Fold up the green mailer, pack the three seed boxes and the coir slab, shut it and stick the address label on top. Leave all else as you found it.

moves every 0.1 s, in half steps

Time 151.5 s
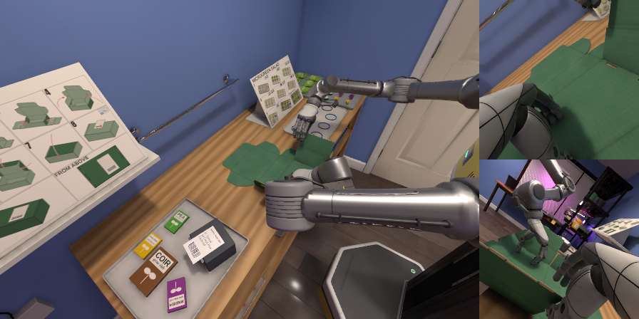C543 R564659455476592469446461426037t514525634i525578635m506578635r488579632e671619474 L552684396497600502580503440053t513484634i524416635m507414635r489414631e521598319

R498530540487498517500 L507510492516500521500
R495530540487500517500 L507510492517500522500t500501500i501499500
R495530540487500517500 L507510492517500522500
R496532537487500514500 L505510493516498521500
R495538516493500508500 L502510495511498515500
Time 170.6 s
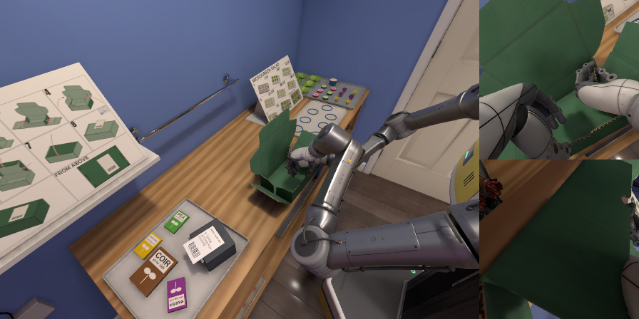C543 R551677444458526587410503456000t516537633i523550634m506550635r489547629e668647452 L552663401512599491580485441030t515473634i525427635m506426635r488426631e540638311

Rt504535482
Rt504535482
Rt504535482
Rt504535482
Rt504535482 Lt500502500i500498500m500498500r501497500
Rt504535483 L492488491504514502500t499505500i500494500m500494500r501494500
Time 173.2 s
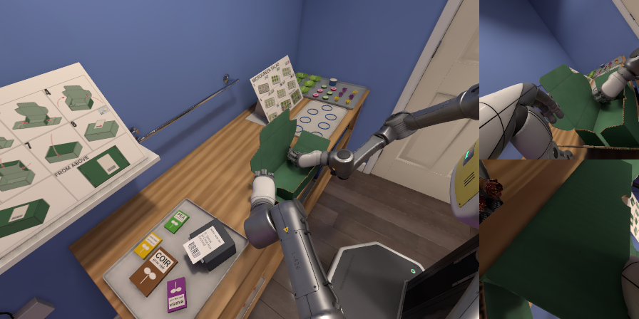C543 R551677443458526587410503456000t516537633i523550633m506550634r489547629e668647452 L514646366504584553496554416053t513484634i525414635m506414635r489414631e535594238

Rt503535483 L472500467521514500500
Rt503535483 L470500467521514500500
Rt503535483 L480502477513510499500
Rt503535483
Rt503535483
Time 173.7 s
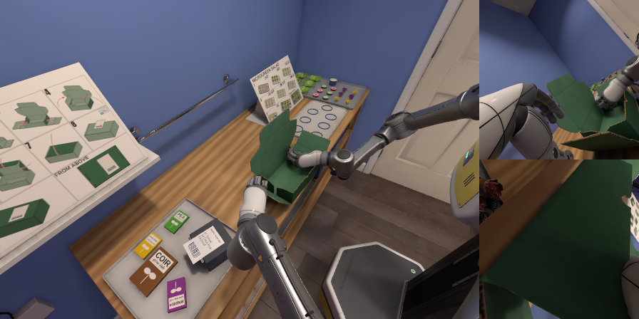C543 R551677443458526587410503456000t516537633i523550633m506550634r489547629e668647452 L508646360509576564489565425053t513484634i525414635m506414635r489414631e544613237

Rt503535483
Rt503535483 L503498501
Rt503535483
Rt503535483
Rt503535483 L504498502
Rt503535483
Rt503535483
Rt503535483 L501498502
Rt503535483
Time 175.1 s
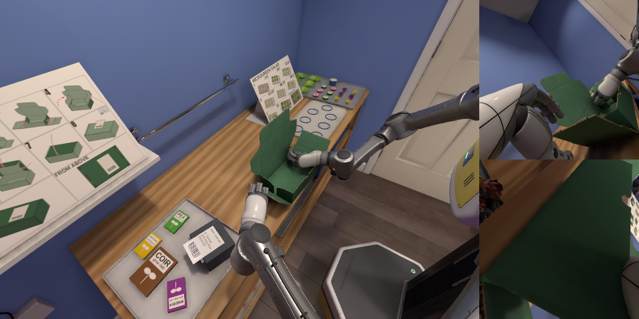C543 R551677443458526587410503456000t516537633i523550633m506550634r489547629e668647452 L509659363509572569485570430053t513484634i525414635m506414635r489414631e548626242

Rt503535483 L509588516513504506500
Rt503535483 L511570524510506506500
Rt503535483 L517522541506512503500
Rt503535483m498486492 L520480560503518501500
Rt503535483 L522464568502522499500e460490555
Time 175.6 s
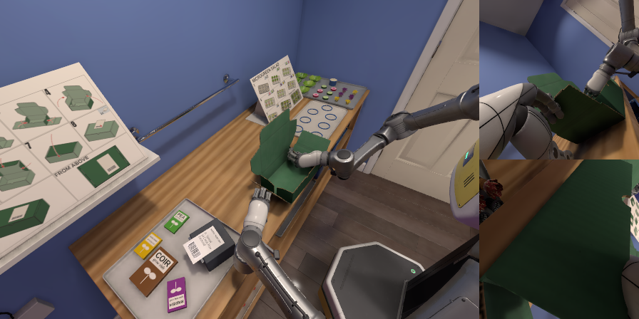C543 R551677443458526587410503456000t516537633i523550633m507550634r489547629e668647452 L512670372514566574477575438053t513484634i525414635m506414635r489414631e551639254

Rt503535483 L519466565500526500500
Rt503535483 L510476559500536500500
Rt503535483 L504484555500546500500
Rt503535483 L499486556500550500500
Rt503535483 L503488554498544501500
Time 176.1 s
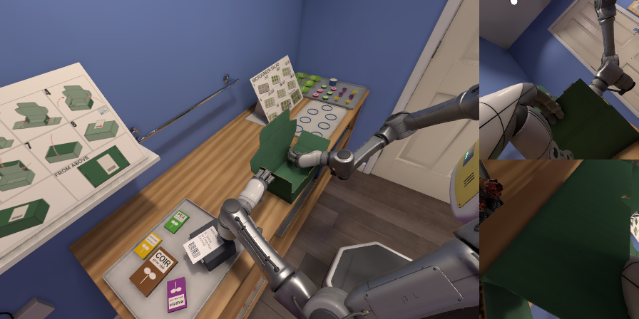C543 R551677443458526587410503456000t516537633i523550633m507550635r489547629e668647452 L515665387538565566458576450053t513484634i525414635m506414635r489414631e538636279

Rt503535483 L512496541
Rt503535483 L520504530498508504500
Rt503535483 L523508524
Rt503535483m498486491 L522506527497500506500t500498500i500502500m500502500r500503500e499498510
Rt503535483 L525510525492498514500t500496500m500501500
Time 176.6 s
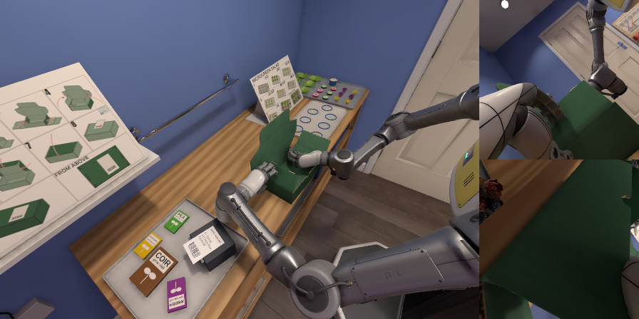C543 R551677443458526587410503456000t516537633i523550633m507550635r489547629e668647452 L519665395543567561451574454052t513483634i525416635m506414635r489415631e536634289

Rt503535483 L528510521488496519500t501489499i500504500m500502500
Rt503535483 L529512518486496520500t501481497i499509499m500505499
Rt503535483m499486490 L527512519479496524500t500502501i500499501m500502501
Rt503535483 L520514519466494533500i501496501
Rt503535483 L517514518461492536500i501496501m500500501r500501500
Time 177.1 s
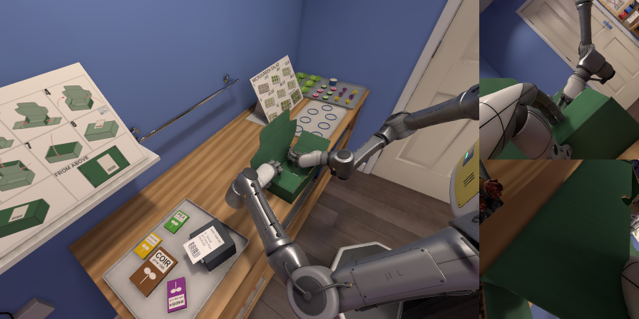C543 R551677443458526587410503456000t516537633i523550633m506550634r489547629e669647452 L524669399526584548439553441044t514479634i524419635m506418636r489417631e533630286

Rt503535483 L509514511468492532500t499503501
Rt503535483 L504516507476494527500t500501500r500501500e478464506
Rt503535483 L501518506480494525500t500500499i500502500
Rt503535483 L500518504482496522500t501495500i500501500r500502500
Rt503535483 L499518503487496514500t501490498i499504499m500503499r500505500
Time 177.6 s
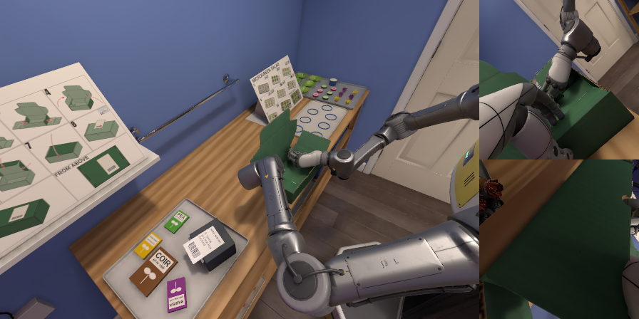C543 R551677443458526587410503456000t516537633i523550633m506550634r489547629e668647452 L524674401502596528434522429047t513480634i525417636m506418636r489418631e527621287

Rt503535483 L498516501492498509500t501491499
Rt503535483 L496516500494498506500t500494499
Rt503535483 L497516502494500506500t500496500i500504500m500503500r500502500
Rt503535483 L497516502492504507500t499497500
Rt503535483 L498514501492506509500t499497500i500504500m500502500r500502500
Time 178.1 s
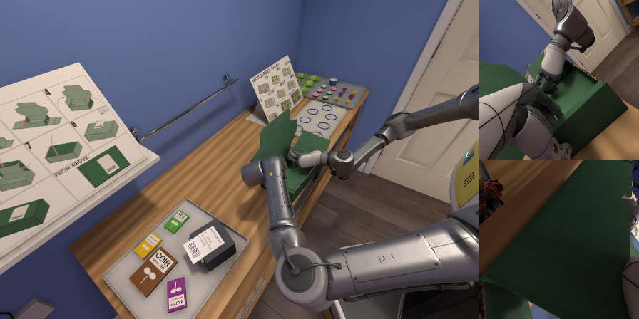C543 R551677443458526587410504456000t516537633i523550633m506550634r489547629e668647452 L523678400496598521433513427036t515473634i525420635m506421635r489424631e527621290

Rt503535483 L498512501492508509500t499496499i500504500m500502500r500502500
Rt503535483 L498512501492508509500t499496499i500504500m500502500r500502500
Rt503535483 L498512501491508508500t499496499i500504500m500502500r500502500
Rt503535483 L498512501491506508500t499495499i500505499m500502499
Rt503535483 L498506497492502509500t499494499i500505499m500502499r500502500
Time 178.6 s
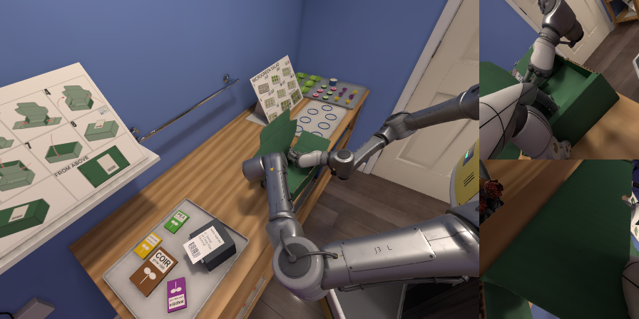C543 R551677443458526587410504456000t516537633i523550633m506550634r489547629e668647452 L522681400490599514427503431030t515470633i525423635m506424635r489427631e526619294

Rt503535483 L497502495493500508500t499493499i500505499m500502500
Rt503535483 Lt498494499i499505499m500502500
Rt503535483 L500498500502500499500t498494499i499507499m500503500r500501500
Rt503535483 L500494500507502492500t498494499i499508499m500503500r500502500
Rt503535483 L499490498513504486500t498492498i500508499m500503500
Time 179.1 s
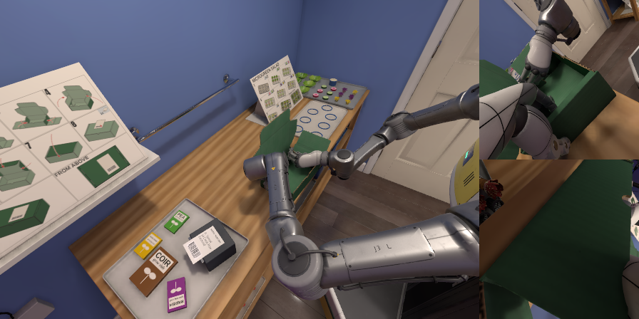C543 R551677443458526587410504456000t516537633i523550633m506550634r489547629e668647452 L522681400489599513427501431022t516466633i524427635m506428634r489429631e526619294

Rt503535483 L498488497514504485500t498489497i500508499m500504500r500503500
Rt503535483 L498490497514502485500t498487496i500508498m500504499
Rt503535483 L499490498513504486500t498486496i499508498m500504499r500503500
Rt503535483 L500492500512504489500t498485495i499508498m500503499
Rt503535483 Lt498485495m500503499
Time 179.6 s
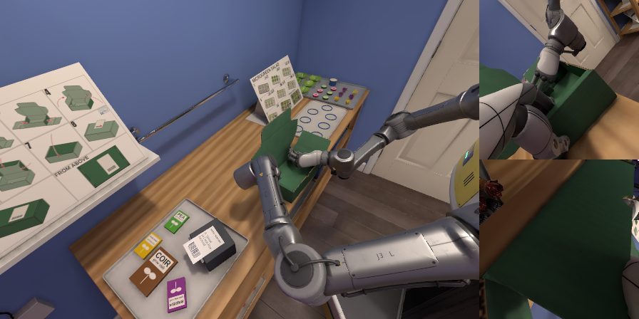C543 R551677444458526587410503456000t516537633i523550633m506550634r489547629e669647452 L521679399502597525426519435014t516463633i524433634m506434633r489433631e527621291

Rt503535483 Lt498483494i499508498m500503499r500502500
Rt503535483 Lt498482494m500503500
Rt503535483 Lt498481493i500507498m500503500r500502500
Rt503535483 Lt498479492i500507498m500503500r500502500
Rt503535483 L506496503502500496500t498478491i499507498m500503499r500502500
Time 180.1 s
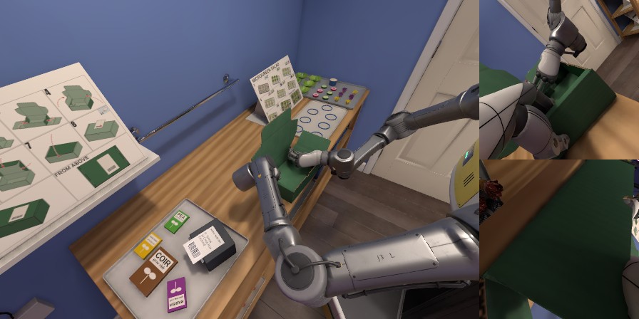C543 R551677444458526587410503456000t516537633i523550633m506550634r489547629e669647452 L521679399503596526426520435008t517461633i524437633m506437633r489435631e527621291

Rt503535483 L505496502507502492500t498477491i499507498m500503499r500502500
Rt504536482m499489494 L505494502509504488500t498476490i499507498
Rt504536482 L504494502511504487500t498475489i499508497m500503499r500502500
Rt504536482 L504494502510502490500t498473489i499509497m500504499
Rt504536482 L506496503506502494500t497472488i499510496m500505498
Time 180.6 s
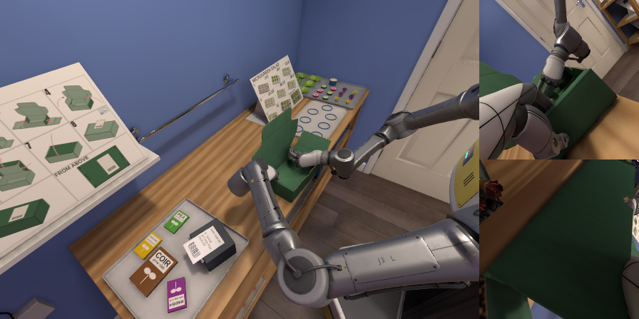C543 R551676444458526587411503455000t516537633i523550634m506550635r489547629e669647453 L521678399511594533428531438005t517460633i525438634m507438633r489438631e529624291

Rt504536482 L507496505498500501500t497472488i498512496m499506498r500501500
Rt504536482 L511500507490498510500t497471487i498512495m499507497e488482507
Rt504536482 L511502507483496519500t497470486i498513495e484474509
Rt504536482 L511504507481496523500t497468485
Rt504536482 L511504507478496522500t497468484m500507497
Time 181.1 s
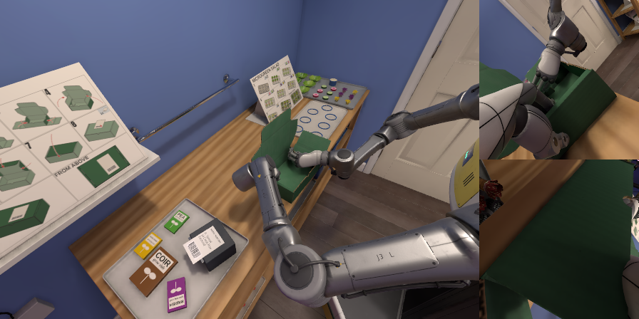C543 R551677444458526587410503456000t516537633i523550634m506550635r489547629e669647452 L521679399503597526427520435004t517460633i525439634m506440633r489439631e526620291

Rt504536482 L511506507478496522500t498465483i498514495m500508497r500501500
Rt504536482 L511504507483496519500t498464482i498514494m500508496r500502500
Rt504536482 Lt498463481
Rt504536482 L506500503498500504500t498461480
Rt504536482 Lt498461480
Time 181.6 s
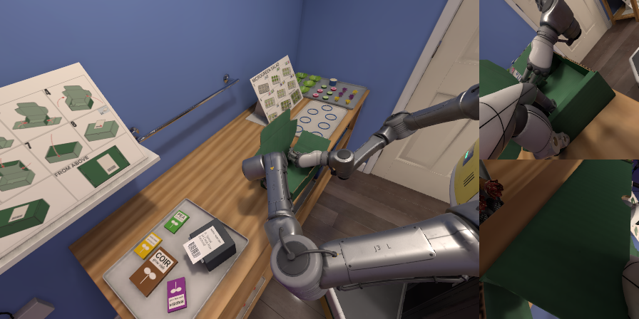C543 R551677443458526587410503456000t516537633i523550634m506550635r489547629e668647452 L521680399488599513427500431003t517460633i525440633m506441633r489441631e525617294

Rt504536482 Lt497461480
R501506502512500509500t504536482 Lt497462480
R501502502522500515500t504536482 Lt497462480
R504502502526500517500t502521492i498490495m499494496 Lt497462480i498513495
R506506506t500502500i500499500m500499500 Lt496462480
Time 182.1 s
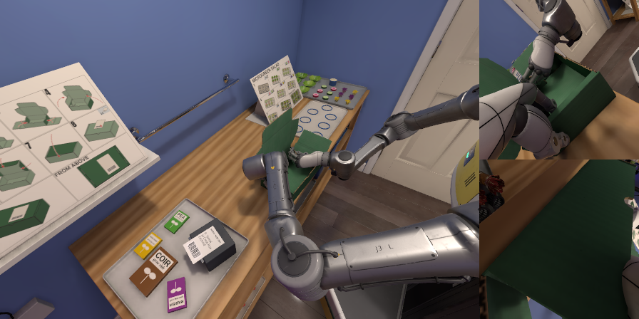C543 R552675443457520588411505456000t516537633i522551634m506550635r489547629e669648452 L521679399488598513427500431003t517460633i525440634m506441632r489441631e525617294

R508510509516502516500t500499500i501500500m500501500r500501500 Lt496462480
R510510510516502516500i501500500 Lt496462480i497512495
R512500509t500500499i500501499m500501499r500502500 Lt496462480
R516476507t500500499r500502500e505494509 Lt495462480i497513495
R514452504t500497500i500505500m500504500r500505500 Lt495463480m500508496
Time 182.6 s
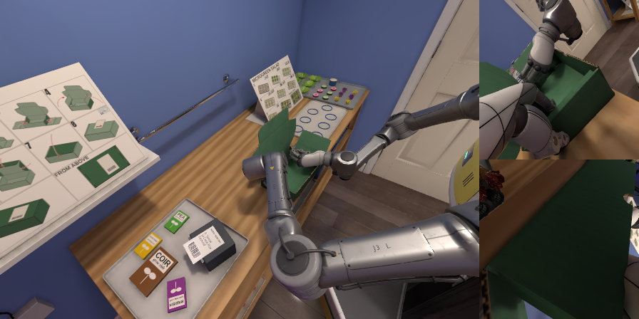C543 R554672444458516589410504457003t516534633i523552633m506552635r489549629e670648452 L521680400489599513427501431003t517459633i524439634m506440633r489441631e525617294

R511436499t499494500i501512501m500511500r500513502 Lt495464480i498514494r500505498
R508440482496496505500t499495501i501512502m500514501r500511501 Lt493466482i498514494
R505454465469490499500t500499501r500511502 Lt492470485i499512496m499508497
R502468451450484496500t500502501i501504501m500505500r500508501e504484516 Lt491475489i499508497m499506498r500503499
R502472446441482494500t501503500 Lt491475489
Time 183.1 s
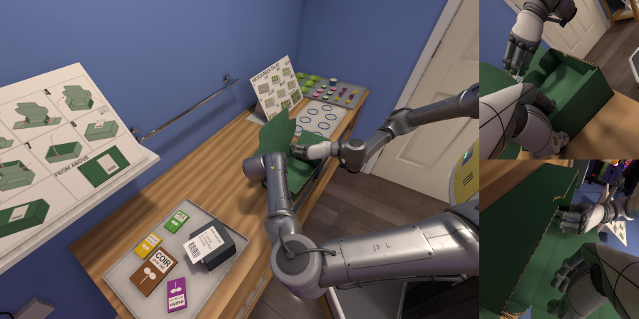C543 R555661437452531582413495451020t515530634i524565635m506567636r489564631e672645456 L522680400489599513427500431004t517459633i525438634m507440633r489442631e525617294

R500474447440482492500t501503500 Lt491475488
R500474447440482492500t501503500i500501500 Lt491475488
R499474450440482492500 Lt491475488
R499476450440480492500t500502500 Lt491475489
R499476450439480493500 Lt491475489
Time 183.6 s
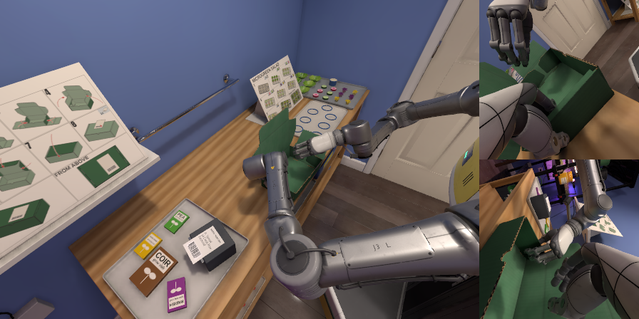C543 R554656421445573541421470446017t516534634i525567635m506567635r489567631e673639461 L522680400488599513427500432004t517459633i525438634m506440633r489442631e525617294

R498476453439482493500 Lt491475489
R497486454450480485500t499497500i500503500m500503500r500504500e479452535 Lt491475489m500507497
R491504457475476468500t499493500i500507500m500507500r500508500 Lt491475489i499508498
R486518460496472456500t498490500i500510500m500510500r500510500 Lt491474489
R483524462506470450500t498490500i500510500m500510500r500510500 Lt491474488
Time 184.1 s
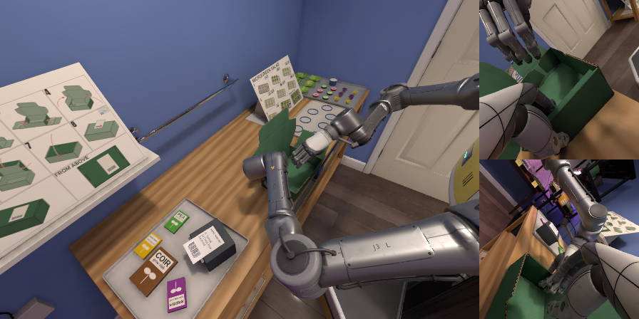C543 R552657408461592509425474439033t515526634i525575635m506575635r489576631e662623471 L522680400488599513427500431004t517459633i525438635m507440633r489442631e525617294

R485524462506468450500i500507500 Lt491473488i499509497m499507497
R487522461506468450500 Lt491473488
R489516469507474459500 Lt491473488
R493506483503486477500 Lt491473488i499508497
Lt491473488
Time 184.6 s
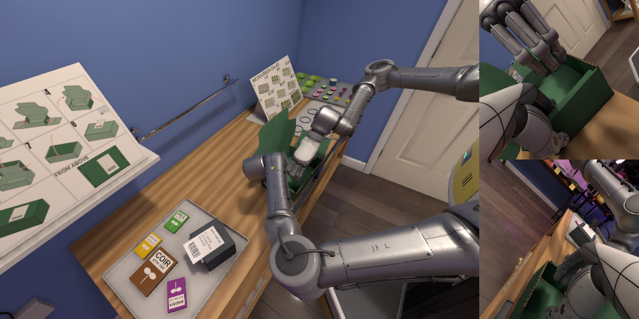C543 R550662400490599508435500424042t514522634i525580635m506580635r489581631e637599472 L521680400489598513427500432004t517459633i526438635m507440633r489442631e525617294

R504498502 Lt492469485i498511496m499509496r500504498
Lt492470485
Rt500502500i500503500m500501500 Lt491475489i499507498m500507497
Rt502514500i501517500m500511502r500504501 Lt491475489
Rt508543494i503549490m500535503r499516502 Lt491475489i499507497
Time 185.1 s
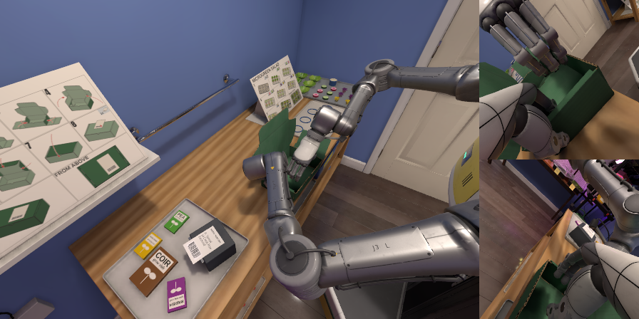C543 R550662400490599508435499424044t515530635i526592636m506587637r489583632e637598472 L521680400488599513427500432004t517459633i526438635m507440633r489442631e525617294

Rt513565479i503558479m499561493r496551493 Lt491475489
Rt514566467i502547476m498567476r493565478 Lt491475489
Rt509540475i501527479m499546474r494552474 Lt491475489
Rm499521483 Lt491475489
Ri500501498m500502498r499503497 Lt491475489
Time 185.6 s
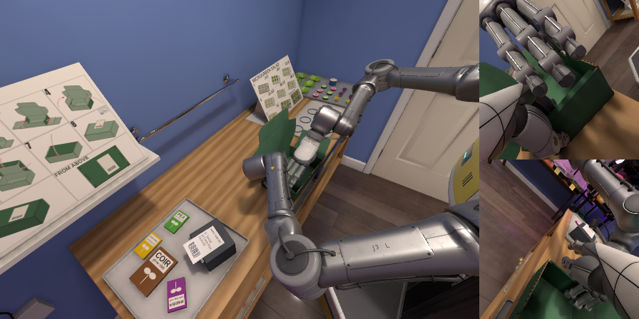C543 R550662400490599508435499424041t529600605i529652608m505662614r482654609e637598472 L521680400488598513427500432004t517459633i526438634m507440633r489442631e525617294

Ri499483511m500489509r500494505 Lt491475489
Rt500498502i497458515m500465517r501477514 Lt491475489
Rt499495504i497450507m500444510r503455513 Lt491475489
Rt499495505i498458496m500445496r504445502 Lt491475489
Ri499476491r503458492 Lt491475489
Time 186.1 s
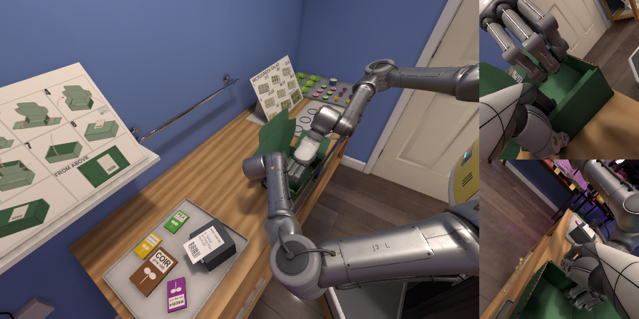C543 R550662400490599508435499424000t528597609i526603620m505598624r485597621e637598472 L521680400488598513427500432004t517459633i526438634m507440633r489442631e525617294

Rt499498502m500488494r501481493 Lt491475489
Rm500496498r500493496 Lt491475489
Rt500498500i500486495 Lt491475489m499508496
R496508493502498499500t500499499i500487496 Lt492481492i499505498m499506497r500503499
R486530480503494501500 Lt493485495i499503499m499504498r500502499
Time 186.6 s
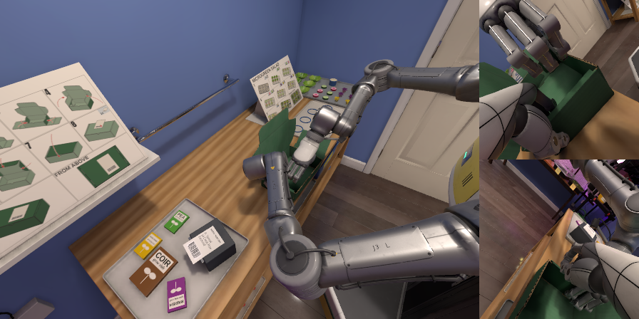C543 R549664399490599509436500423000t528594610i525602618m505591620r486585615e636598472 L522680400488598513427500432004t517459633i526438634m506440633r489442631e525617294

R483542475t500499499i499488497 Lt494487495
R490536483t500498499 Lt494487496m500503499
R497522495i500489497 Lt494488496i499503499r500502499
R503518501 Lt495490497i499502500m500503500r500501500
R504518500500498500500 Lt495491497m500502500
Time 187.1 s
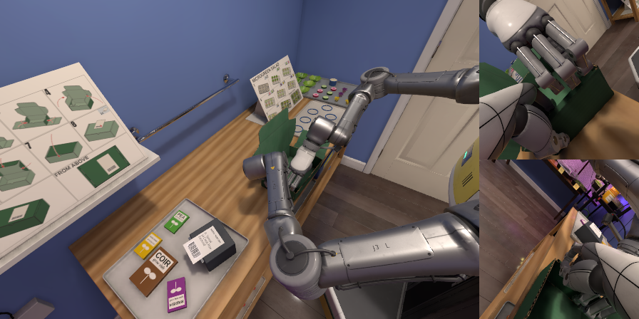C543 R547671397489599509437500422000t527591609i525600616m505591620r486585615e633604468 L522680400488598513427500432005t517460634i525437635m506439634r489441631e525617294

R504518500i500491498 Lt497495498i500501500m500500501r500501500
R504524502t500500499i500490498 Lt497495498
R506528503i500489498 Lt497495499i500500499r500501500
R506532503i500488499 Lt497495499
R506534503t500500499i501486498 Lt497495499i500501500m500501499
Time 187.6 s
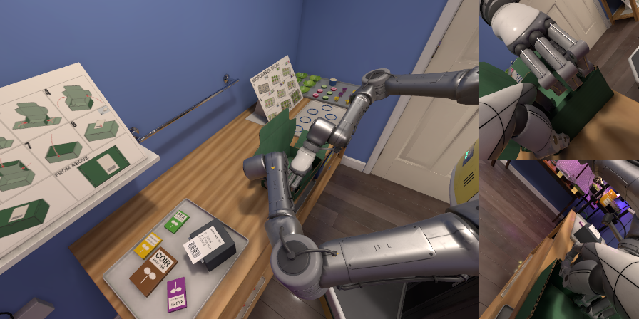C543 R547673396487599506438496422000t527590608i524600613m505590619r486585615e635606468 L522680400488598513427500431007t517460634i525436634m506439635r489441632e525617294

R507538505t500499500i501485498m501501501 Lt497495498
R508542507t500499500i501484498 Lt497495498
R508544507t500499500i501483498 Lt497495499
Ri501482498 Lt497495499
R505532504t500498501i500494500m502499505 Lt497494499
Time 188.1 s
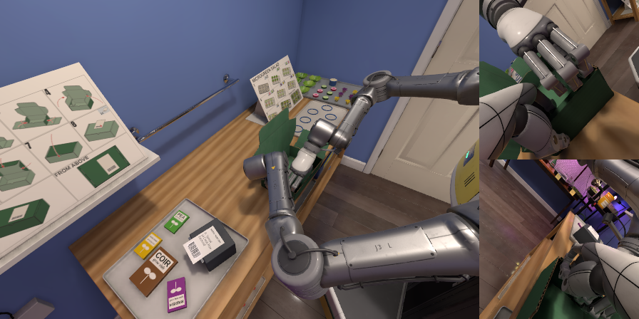C543 R547674397484599504438493422000t527587609i525596614m504593616r486585615e637608468 L522680400488598513427500431007t517461634i525437635m507439634r489441632e525617294

R504516502t500500498i500498501m502498506 Lt497493498
R503502501t501502497m502497507 Lt497492497
R501490497t500502499i500498500 Lt497492497m500502499
R505470502t500501500i500498500m501497504 Lt497493497i500502499
R516442512t500502499 Lt497493497
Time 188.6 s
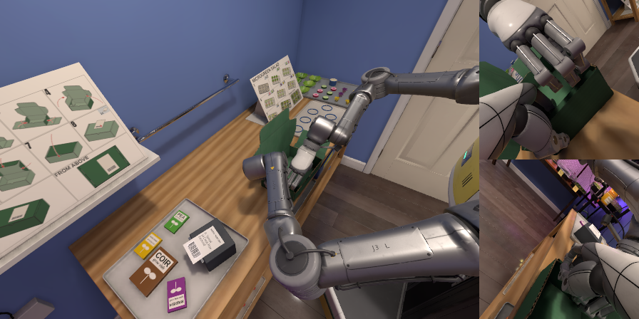C543 R548669398488599508437499422000t527586609i525597615m506590623r486585615e635605469 L521680400488599513427500432006t517460634i525436635m507439634r489441632e525617294

R519432517i500498500m499500498 Lt496493498
R513458511m499501497 Lt497494499i499501500m500502500
Ri500498501 Lt497496499m500501500
Lt497495499
R502500499i500497499 Lt497495498
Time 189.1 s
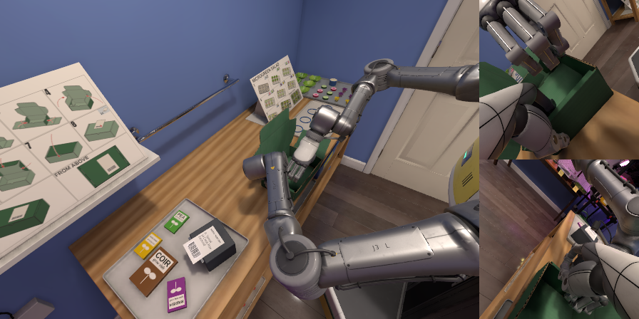C543 R550662400489599509438500422000t527586610i524598616m505591620r486585615e636598472 L521680400488599513427500432007t517460634i525436635m507438634r489441632e525617294

Lt498495498m500502499
R504498500498502501500 Lt498496499
R509490504494514510500i500497501 Lt499498500i500501500m500501500r500501500
R514480508489528520500 Lt500500501i500499500m500499500r500499500
R518476511484536525500 Lt500501500
R518474511484538528500i500498500 Li500499500m500499500r500499500
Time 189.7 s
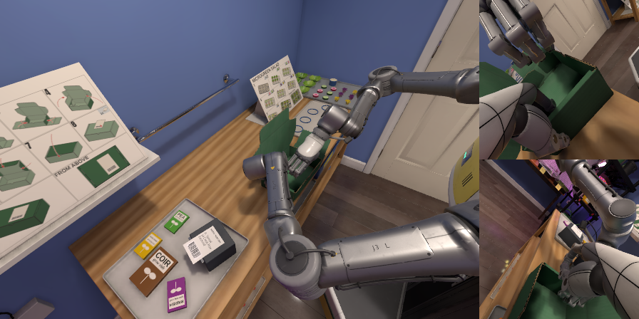C543 R551659401480598505426488434000t527586610i524597617m505591620r486585615e646608473 L521680400488598513427500431009t517461635i525435635m507437634r489440632e525617294

R517476509484540528500t500501498 Lt500501499i500499500m500499500r500499500
R517476509484540528500t500501499i500498500 Lt500503500i500497500m500497500r500497500
R516476507484538528500t501502497 Lt499508500i500494500m500493500r500492500
R518476511484536528500 L502496499t499509500i500493500m500492501r500491499
R532474540486518520500t500502498 L503486498t499506500i500496500r500491500
